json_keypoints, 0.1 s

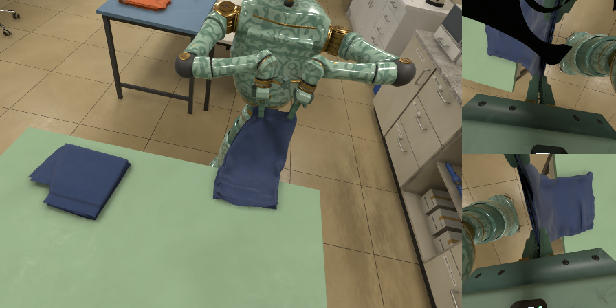R 346 -15 1028, 18 16 -97, 98 1 18, 7. L 343 103 1046, 17 -16 -97, -98 1 -18, 4. Base. Camera 1270 -112 1756, -68 1 -74, -14 98 14
{"right": {"points": [325.0, -34.4, 1144.8, 333.1, -15.1, 1025.9, 359.5, -14.9, 1030.7]}, "left": {"points": [321.8, 121.8, 1162.2, 330.7, 102.7, 1043.5, 354.7, 102.5, 1047.8]}, "base": [0.0, 0.0, 0.000]}

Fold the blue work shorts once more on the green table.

{"right": {"points": [326.1, -34.5, 1144.9, 334.0, -15.2, 1026.0, 360.2, -15.0, 1030.7]}, "left": {"points": [323.4, 121.8, 1162.4, 333.9, 102.7, 1044.0, 353.6, 102.5, 1047.5]}, "base": [10.7, -1.1, 0.000]}
